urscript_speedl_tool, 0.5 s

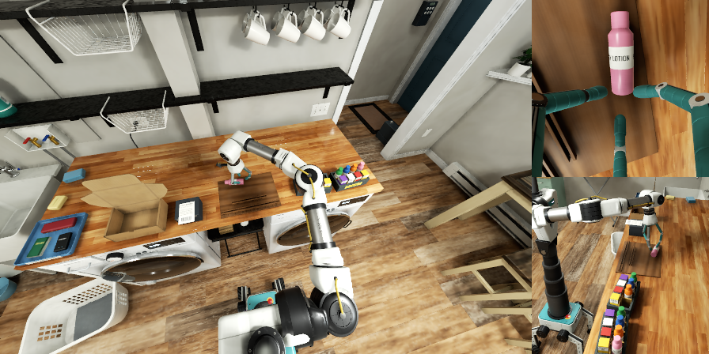R -143 830 602, 5 98 20, 49 -20 85, 38, tips 0 -25 200, 22 13 199, -22 12 199. Camera 1935, 0 80 59, 100 0 0

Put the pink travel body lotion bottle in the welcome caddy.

speedl(in_tool([0.068, -0.039, -0.014, -0.07, -0.07, 0.70]), a=5)
rq_move(200)
set_thumb([0.000, 0.000, 0.000])
set_index([0.000, 0.000, 0.000])
set_middle([0.000, 0.000, 0.000])
